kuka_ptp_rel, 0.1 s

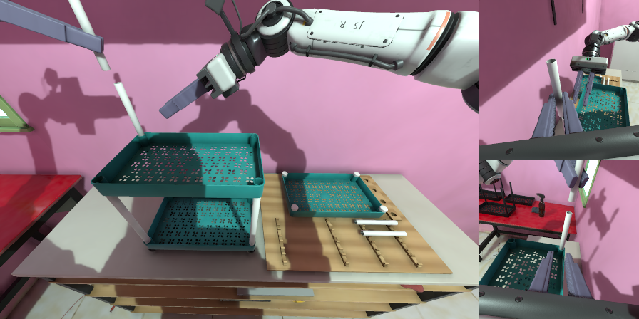R joints 114 15 -99 75 -31 46 -45, 507 158 378, 2 85 -53, 100 -2 1, 24. L joints 114 67 -76 79 137 -77 142, 520 268 497, 41 -81 -42, -89 -46 0, 13. Torso joints 299. Base. Head 0 40. Camera 155 0 518, 77 0 -64, 0 -100 0

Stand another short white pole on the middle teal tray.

R: PTP_REL {A1 1.92, A2 2.62, A3 -1.13, A4 2.14, A5 -0.51, A6 2.53, A7 0.68}
L: PTP_REL {A1 -0.89, A2 0.43, A3 -0.05, A4 0.70, A5 0.40, A6 0.47, A7 -0.88}
L: GRIP(0.3)
